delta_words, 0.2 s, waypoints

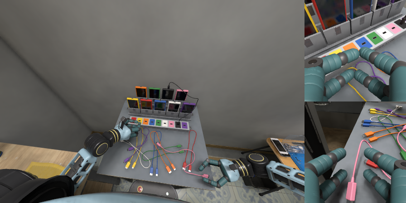R 237 570 63, -93 36 -11, -11 0 99, 24, tips 19 -20 131, 19 20 131, -19 20 131, -19 -21 131. L -88 509 281, 55 52 66, 77 0 -64, 0, tips 19 13 129, 19 -2 123, -19 -9 127, -19 5 126. Base. Camera 621, 0 74 67, 100 0 0

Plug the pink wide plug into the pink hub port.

Rt500500500i500499500m500500500r500500500 L open 5t500499500i500500501m500502499r500499499 B500500500
